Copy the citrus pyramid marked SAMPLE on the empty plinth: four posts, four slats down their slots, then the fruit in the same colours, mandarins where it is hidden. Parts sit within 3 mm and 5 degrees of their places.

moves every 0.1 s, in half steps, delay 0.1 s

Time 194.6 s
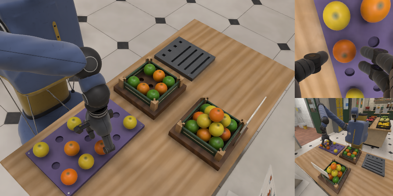C550 R473716371499600500443500582057t500459676i515539678m485539678e368594361

hold
hold
R501496503
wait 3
R503516504
R504534505
R504546505
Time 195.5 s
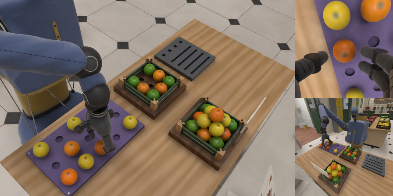C550 R473717371499600500443500582057t500459676i515539678m485539678e369595360

R501544503
R499532502498500499500
R499520502
R500508504
hold
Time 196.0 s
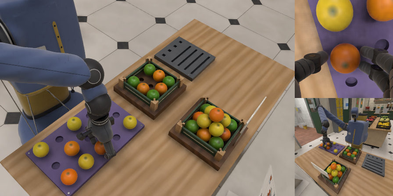C550 R474727371499600499443500582057t500459676i515539678m485539678e372600356

hold
hold
Rt500504500i500495500m500495500
hold
Rt500504500i500495500
Rt500504500i500500501m500495500
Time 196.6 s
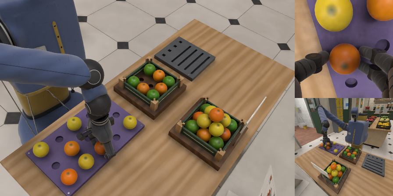C550 R474728371500600499443500582051t500462676i515536678m485536678e372600356

Rt500500501i500499500m500499500
Rt500505499i500495499m500496499
Rt500510497i500490497m500493498
Rt500514496i500489497m500490497
R503492504m500491498
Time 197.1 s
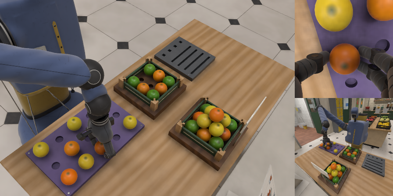C550 R474728371500600499443500582047t500465676i515534678m485533677e372600356

R502480508t500513497i500489498m500490498
R509470525502500501500e509486517
R519464552504500505500
R531460579508500507500
R542460601511500509500
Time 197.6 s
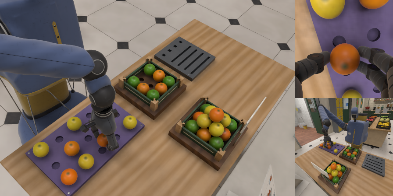C550 R476722379498600501443498582045t500466676i515533678m485533677e375597360

R546462613513500510500e566492530
R548464619517500510500e569496532
R548464619519500511500e568502529
R548464619519500511500e572508527
R550466620518500513500e575514526
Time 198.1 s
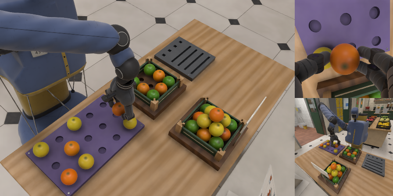C550 R490711412487598516444480580045t500466676i515533678m485532677e395594370

R548468619520500514500e575518526
R548470619521500512500e573524525
R548472619519500511500e574528523
R548484619517500510500e578536521
R548496619517500510500e581544520
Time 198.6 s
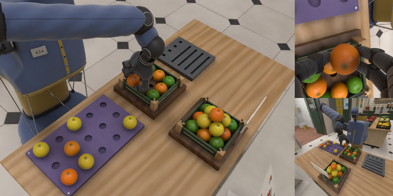C550 R502704443477592530447462576045t500466676i515533678m485532677e415599379

R541518603514502508500
R531540579509502505500
R519546548506500501500
R508540523504500500500
R502524505
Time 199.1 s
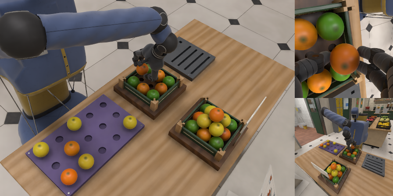C550 R509713461472589537449454573045t500466676i515533678m485532677e430611381

R499510502
hold
hold
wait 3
R500498500
hold
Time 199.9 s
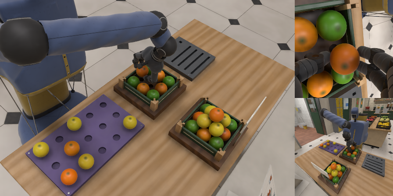C550 R509715461473589537449454573045t500466676i515533678m485532677e430612380

hold
hold
R500506504
R501514507498500499500
R501518507
R500514504
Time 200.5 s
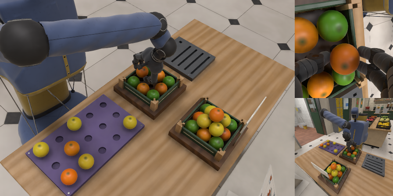C550 R509717462473589537449454573045t500466676i515533678m485532677e431614379

R499510502
R499506502
R501502503
hold
hold
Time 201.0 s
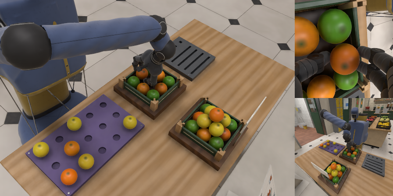C550 R509719462473589537449454573045t500466676i515533678m485532677e432615379

hold
Rt500506499i500495499m500496500
R500496500t500499500i500499500m500499500
R500492500t500499500i500502500m500501500
R503488499t500498500i500503500m500503500
R503476499t500497500i500504500m500504500
R501464498i500503500
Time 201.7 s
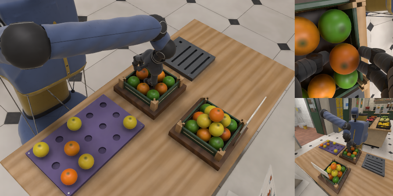C550 R509718461473589537449454573050t500463676i515535678m485534678e431614379

R496450495m500503500
R487442486498502499500i500502500e468462505
R465442455495506497500t500499500m500502500e438456484
R444450425493510496500e414460461
R430470401490512494500e398472445
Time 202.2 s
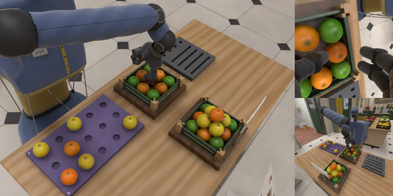C550 R505705454476590535451457576056t500460676i515539678m485538678e417604376

R425490393486516492500m500501500e393482442
R423506392483518493500e390488443
R422512394483518493500e393490449
R424516395482518495500e396492457
R424520395481520494500e399496464
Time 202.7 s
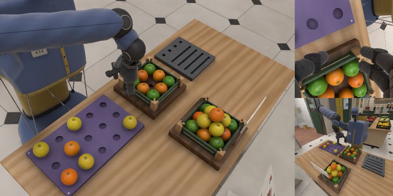C550 R487704428487595528459469586057t500460676i515539678m485539678e393601363

R424520395480522495500e400498469
R424518395480520495500e403500473
R425520396480520495500e407502478
R425520396479520497500e410504481
R425520396480518498500e416508482
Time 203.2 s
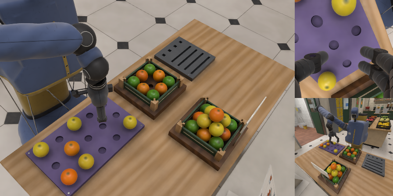C550 R465710396498599513477487597057t500460676i515539678m485539678e360602353

R427518397482516499500e418512483
R435516408484514500500e430514486
R445514426488510500500e444514489
R464508450490506501500
R480504470
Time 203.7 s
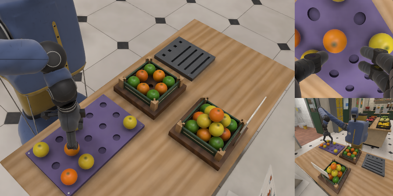C550 R449715373501600502489498599057t500460676i515539678m485539678e343605350

R492500489
R497498498497502501500
R499498502
hold
R501500503
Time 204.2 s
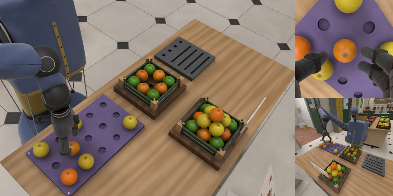C550 R446716369500600499491501600057t500460676i515539678m485539678e340605349

R503510504
R503522504
R502530501
R501530503502500501500
R501522503
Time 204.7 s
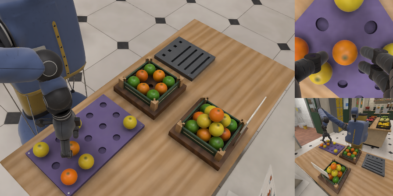C550 R446720369500600499491501600057t500460676i515539678m485539678e342607347

R501514503
R501506503e500502500
Re499498502
hold
hold
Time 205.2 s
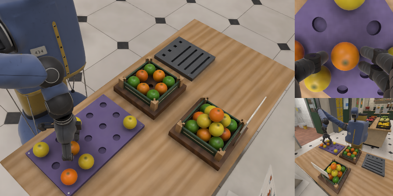C550 R446724369500600500491500600057t500460676i515539678m485539678e343608347

R499498502t500504500i500496500m500496500
Rt500511500i500488500m500489500
Rt500511500m500489500
Rt500511500i500498500m500498500
Rt500504499i500498499m500498499
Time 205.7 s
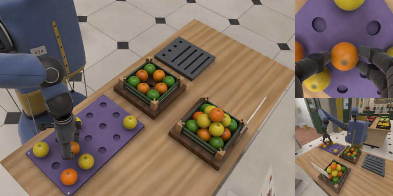C550 R446724369500600500491500600046t500466677i515534679m485534678e343609347

Rt500508497i500493498m500494498
Rt500511496i500488497m500488497
Rt500512496
R500492504t500513496i500488497m500488497
R503482506
R509474512m500489498
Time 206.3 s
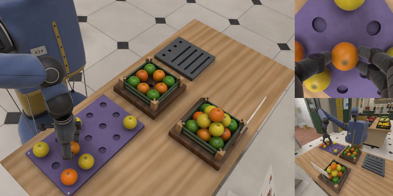C550 R446724369500600500491500600043t500467676i515533678m485533678e343608347

R526468531
R546464553502500501500
R565464576504500500500e566476521
R578466590506500501500e580476525
R583466597507500499500e586482526
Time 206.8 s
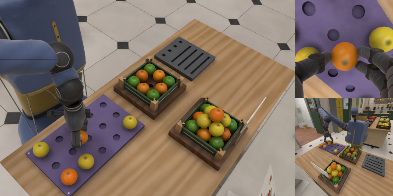C550 R457716381499600501491499600043t500467676i515532678m485532678e358602352

R585468598509498500500e586486526
R585470598509498500500e586490526
R585470598510500499500e586494527
R585468598510500499500e583498528
R583468597510500499500e584500531
